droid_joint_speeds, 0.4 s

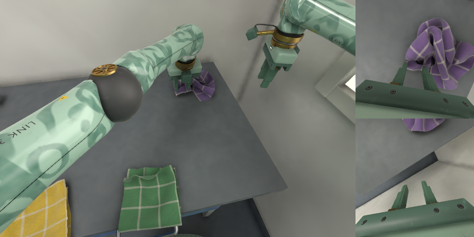R joints 94 41 -77 78 126 -122 -5, 580 -280 989, 0 1 -100, 99 -12 0, 36. L joints 91 -21 -84 12 99 -92 74, 649 -18 898, 18 4 -98, 21 -98 0, 38. Torso joints 296. Base. Head 0 52. Camera 159 0 1324, 61 0 -79, 0 -100 0

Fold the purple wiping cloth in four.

[0.00, 0.00, 0.00, 0.00, 0.00, 0.00, 0.00, 0.68, -0.07, 0.01, -0.01, 0.01, -0.07, 0.08, -0.02, 0.66, 0.000, 0.000, 0.000, 0.000, 0.00, 0.00]
